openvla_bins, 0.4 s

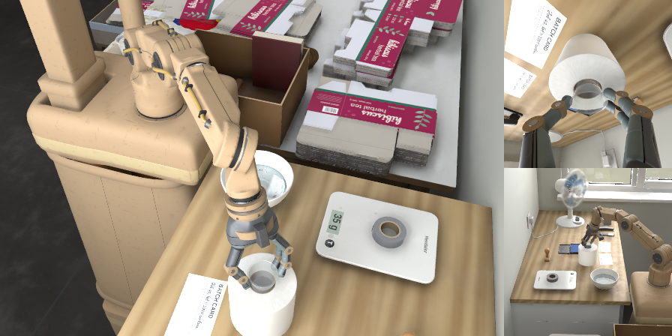R 16 167 739, 17 85 49, 89 -34 29, 41, tips 0 -28 122, 10 27 123, -10 28 123. Camera 764, -1 -70 -71

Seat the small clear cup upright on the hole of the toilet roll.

128 130 130 128 128 128 107 128 122 129 128 133 129 128 132 129
